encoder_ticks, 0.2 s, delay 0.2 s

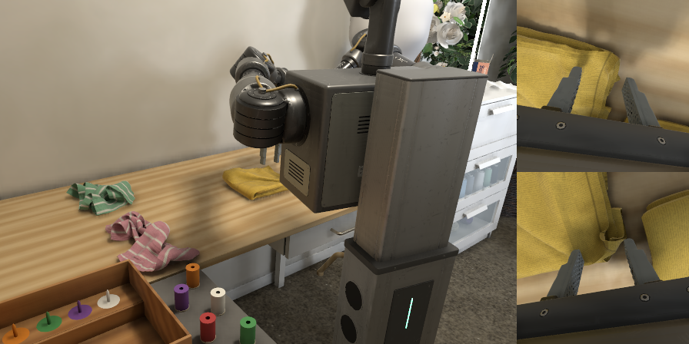R joints 106 5 -121 120 -53 -19 6, 460 -39 834, 28 16 -95, 24 -97 -9, 52. L joints 99 -16 -125 52 -70 30 -6, 584 -8 835, -6 7 -100, 25 -97 -8, 52. Torso joints 664. Base. Camera -726 602 1392, 85 -37 -39, -38 -92 4
3251,2109,667,3408,1441,1836,2114,52,3169,1871,630,2644,1254,2390,1976,52,664,0,0,2048

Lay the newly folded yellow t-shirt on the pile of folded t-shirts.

3212,2103,652,3385,1451,1806,2094,52,3138,1870,619,2636,1269,2368,1978,52,664,0,0,2048
